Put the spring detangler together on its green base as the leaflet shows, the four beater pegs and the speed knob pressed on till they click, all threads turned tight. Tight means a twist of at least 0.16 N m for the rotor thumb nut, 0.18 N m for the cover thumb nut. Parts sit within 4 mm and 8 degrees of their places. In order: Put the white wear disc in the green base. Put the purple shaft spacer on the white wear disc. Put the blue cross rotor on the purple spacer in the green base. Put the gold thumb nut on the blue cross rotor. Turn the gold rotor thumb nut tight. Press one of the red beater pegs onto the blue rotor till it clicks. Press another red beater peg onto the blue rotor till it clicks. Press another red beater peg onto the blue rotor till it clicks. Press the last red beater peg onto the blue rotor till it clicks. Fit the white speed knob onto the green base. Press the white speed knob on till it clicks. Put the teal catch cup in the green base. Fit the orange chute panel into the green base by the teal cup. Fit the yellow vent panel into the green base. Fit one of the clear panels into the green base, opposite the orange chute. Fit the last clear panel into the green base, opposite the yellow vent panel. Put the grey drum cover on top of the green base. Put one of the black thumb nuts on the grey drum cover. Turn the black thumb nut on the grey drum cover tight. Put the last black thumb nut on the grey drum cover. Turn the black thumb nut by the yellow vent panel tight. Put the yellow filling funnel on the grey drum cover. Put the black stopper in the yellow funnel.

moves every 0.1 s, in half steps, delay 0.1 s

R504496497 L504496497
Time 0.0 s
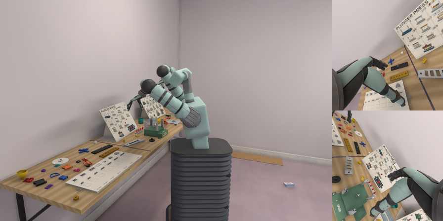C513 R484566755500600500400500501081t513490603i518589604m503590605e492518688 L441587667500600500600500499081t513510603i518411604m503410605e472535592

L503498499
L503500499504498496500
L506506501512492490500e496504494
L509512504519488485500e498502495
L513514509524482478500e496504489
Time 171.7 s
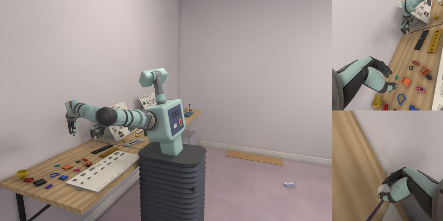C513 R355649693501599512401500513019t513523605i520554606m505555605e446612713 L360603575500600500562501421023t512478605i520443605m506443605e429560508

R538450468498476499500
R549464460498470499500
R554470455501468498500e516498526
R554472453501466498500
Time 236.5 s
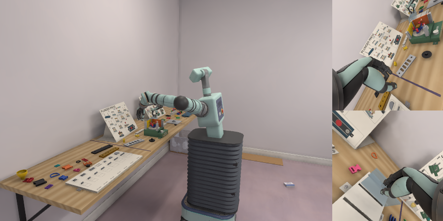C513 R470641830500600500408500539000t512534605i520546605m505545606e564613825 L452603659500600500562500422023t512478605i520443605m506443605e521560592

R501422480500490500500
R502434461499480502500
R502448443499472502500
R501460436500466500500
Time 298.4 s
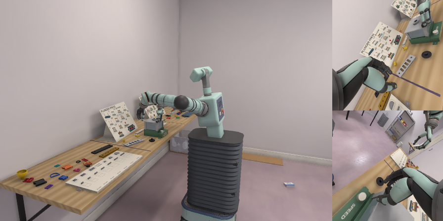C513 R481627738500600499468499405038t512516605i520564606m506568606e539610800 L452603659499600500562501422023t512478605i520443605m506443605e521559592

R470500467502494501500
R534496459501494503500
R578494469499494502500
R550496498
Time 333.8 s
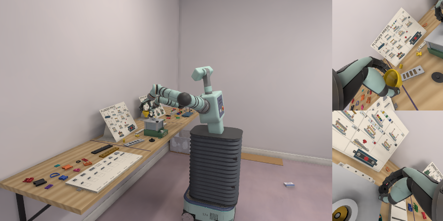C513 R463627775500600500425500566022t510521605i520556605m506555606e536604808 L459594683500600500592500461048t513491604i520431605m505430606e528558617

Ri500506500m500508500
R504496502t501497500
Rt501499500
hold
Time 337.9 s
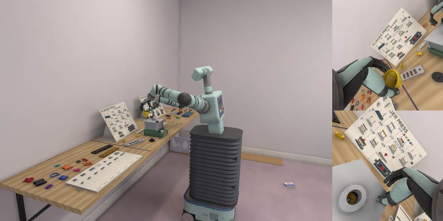C513 R464628769500600500403500523034t512516605i520562605m505562605e538606814 L459594683500600501592500461048t512491604i520432605m506430605e528558617

R531496582500492500500
R496498572501494498500
R465498530500494500500
R461496465500494500500
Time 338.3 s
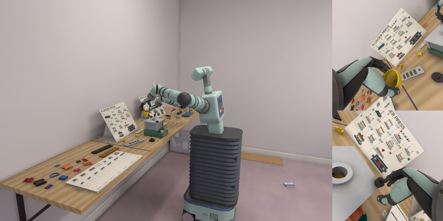C513 R464628781500600500402500518034t512516605i521563606m505563605e543607822 L459594684500600500592500461048t512491604i520432605m506430605e528558617

R482496420500492500500
R518496433500492500500
R543496477499494502500t504504500
R539496542499494502500t501501500
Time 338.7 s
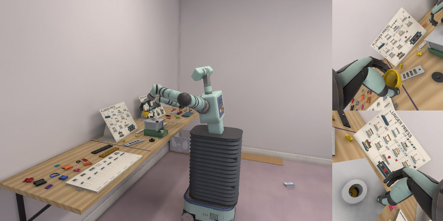C513 R463628769501600500401501512035t512515605i520562605m505562605e539606814 L459594683500600501592500461048t512491604i520432605m506430605e528558617

R520496586500492500500
R487498572500492500500
R463498526500494500500
R469496460500494500500 Lt503488499
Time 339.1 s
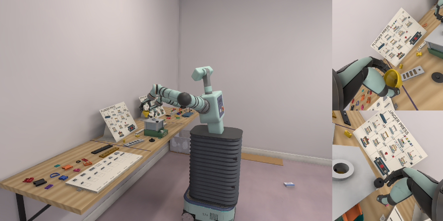C513 R463628781500600500400500507034t513516605i521563606m505563605e543608824 L459594684500600500592500461048t512491604i520432605m506430605e528558617

R487496418500494500500
R498496437500496500500
R501496476
hold
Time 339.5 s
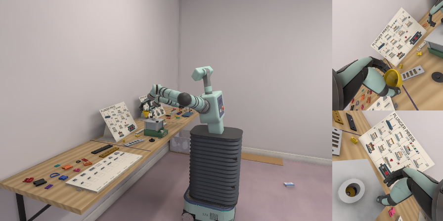C513 R460628769501600500400501503035t512515605i520563605m505562605e538605814 L459594683500600501592500461048t514491605i520431605m506430605e528558617

hold
Lt500488499i499506500
hold
hold
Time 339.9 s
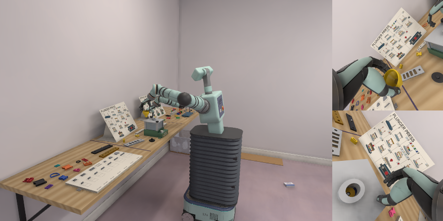C513 R460628769500600500400500503034t512516605i520563605m505562605e538606814 L459594683500600500592500461048t514491605i520431605m506430605e528558617

hold
hold
hold
R530496499500496500500
R551496505500492500500
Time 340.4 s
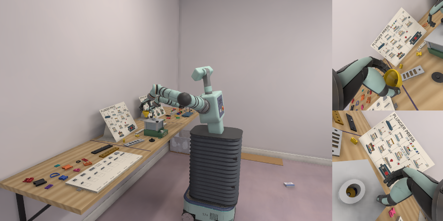C513 R460628769500600500400500503034t512516605i520563605m505562605e538606814 L459594683500600500592500461048t514491605i520431605m506430605e528558617

R539498548500492500500
R510498583500492500500
R478498567500494500500
R460498522500494500500
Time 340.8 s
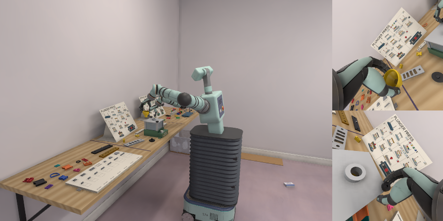C513 R466627777500600500400500497038t513516605i522567606m506566606e544609824 L459594683500600501592500461048t514491605i520431605m506430605e528558617

R473496460500494500500 Lt499488499
R501496418500492500500
R531496437500492500500
R549496486502494501500
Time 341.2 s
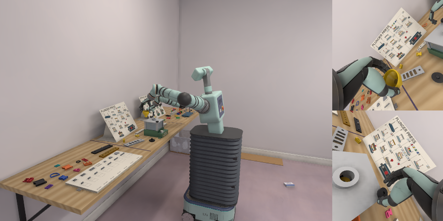C513 R462628770500600500400500491036t511514605i520563605m505562605e540607818 L459594683500600500592500461048t512491604i520431605m506430605e528558617

R531498549500494500500
R502498586498492499500
R472498566500492500500
R458498517500494500500
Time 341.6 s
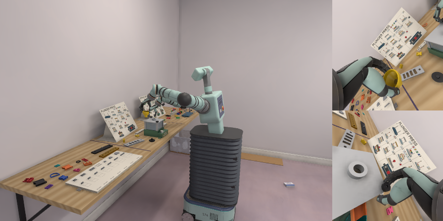C513 R465628779500600500401500485037t512516605i521566606m505564606e544608825 L459594683500600500592500461048t512491604i520431605m506430605e528558617

R478496455500494500500
R510496418502492501500
R537496443500492500500
R550496494500494500500
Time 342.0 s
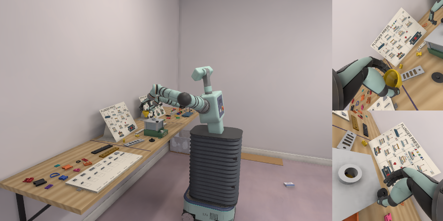C513 R462628771500600500402500480037t510513605i520563605m505562605e541607819 L459594683500600500592500461048t512491604i520431605m506430605e528558617

R527498554499492502500 Lt502488499m499505499
R490498587497492501500
R463500562501494498500
R455498514501494498500
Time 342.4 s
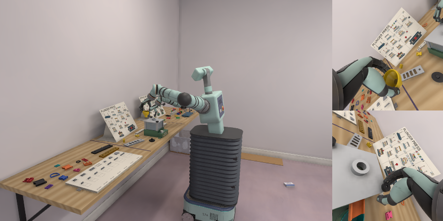C513 R466627777500600499403499474038t513516605i522566606m506566606e545609825 L459594683500600501592500461048t513491605i520431605m505430605e528558617

R484496452500494500500
R520494419501492503500
R546494447499492502500
R549498500500494500500t503504500
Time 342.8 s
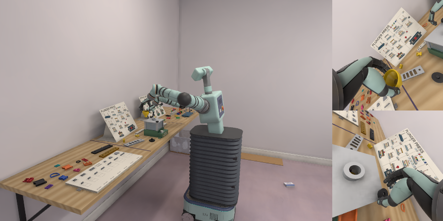C513 R462628771500600500405500469037t510513605i520563605m505562605e541607819 L459594683500600500592500461048t513491605i520431605m505430605e528558617

R519498556500494500500t501501500
R482498585498492499500
R458498557500492500500
R456498507500494500500
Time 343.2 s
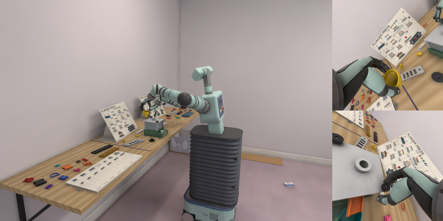C513 R465627778500600500407500463038t513516605i522566606m506565606e545609825 L459594683500600501592500461048t513491605i520431605m505430605e528558617

R488496452500494500500
R528496422502492501500 Lt500488499
R551496452500492500500
R551496505500494500500t503504500
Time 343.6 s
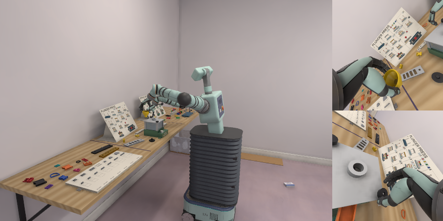C513 R464628769500600500410500457036t512514605i520563605m505562605e542608821 L459594683500600500592500461048t513491605i520431605m505430605e528558617

R514496556500494500500t501502500
R472498580498492499500t500501500
R450498551500492500500
R454498502500494500500
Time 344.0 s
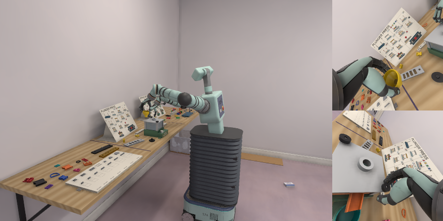C513 R463628779500600500412500452036t513516605i521565606m505564606e543607824 L459594683500600501592500461048t513491605i520431605m505430605e528558617

R495496451500494500500
R538496427502494501500
R556496459501492503500
R549496509499492502500
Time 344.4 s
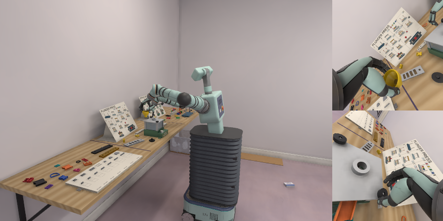C513 R463628771501600500414501448037t510513605i520563605m505562605e541607820 L459594683500600500592500461048t513491605i520431605m505430605e528558617

R507496557498492499500
R464498578499492497500
R445498544501494498500
R454500497500494500500
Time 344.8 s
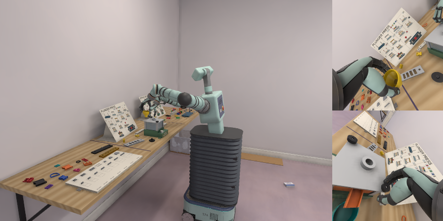C513 R465627778500600500418500443037t512516605i522566606m506566606e544608825 L459594683500600501592500461048t513491605i520431605m505430605e528558617

R501496449501494503500
R545494431501494503500
R562494466499492502500
R549496513500492500500t504504500e522522527
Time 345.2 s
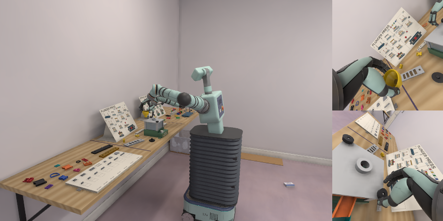C513 R465628770500600500421500438036t511514605i520563605m505562605e543608822 L459594683500600500592500461048t513491605i520431605m505430605e528558617

R502498555498492499500t501501500
R455498572498494499500
R441498538501494498500
R458498490502494501500
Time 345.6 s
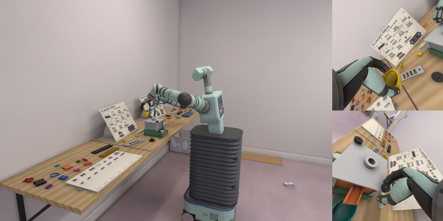C513 R462628779500600499425500434036t513516605i521565606m505564606e541606821 L459594683500600500592500461048t513491605i520431605m505430605e528558617

R508496448502492501500 Lt499488499m501504500
R550496435500494500500
R540498478499496502500
R511500523t503505500
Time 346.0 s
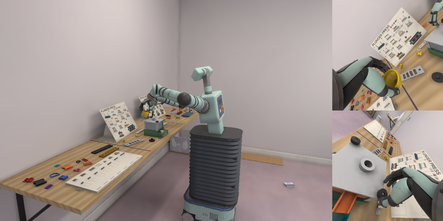C513 R463628771501600500428500430038t510512605i520563605m505562605e541607819 L459594683500600500592500461048t511491604i520431605m506430606e528558617

R497500528t501502500
hold
R503496504 Lt502488499m500506499
R504496502
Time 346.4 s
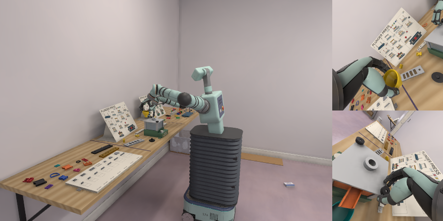C513 R464628774500600500429500430034t512516605i520563605m505562605e542608821 L459594683500600500592500461048t511491604i520431605m506429606e528558617

Rt500504500i500497500m500497500
Rt500506500i500494500m500495500
Rm500495500
Rt500506500i500494500m500495500
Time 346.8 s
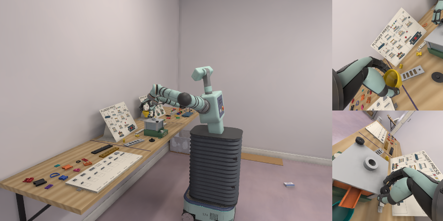C513 R464628774500600500429500430027t513520605i520559606m505559605e542608821 L459594683500600500592500461048t512491604i520431605m506430606e528558617

Rt500505500i500494500m500495500
Rt500500499i500494500m500494500
Ri500494500m500500499
Rt500500499i500494500m500500499 Lt503488499m499505499
